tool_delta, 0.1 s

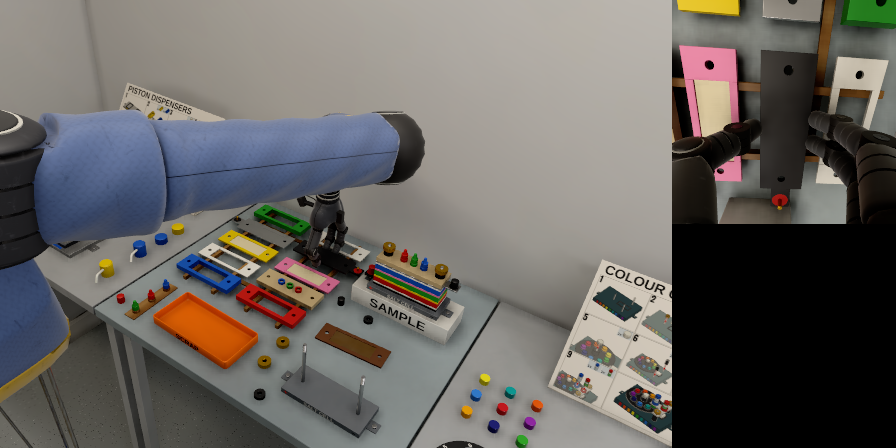R 33 912 1197, 1 100 2, 54 -2 84, 50, tips 0 -36 177, 15 37 178, -15 37 178. Base. Camera 948, 4 56 83, 100 -7 0

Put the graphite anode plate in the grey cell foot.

R500501483500500500485t500516496i500486497m500486497 B500500500
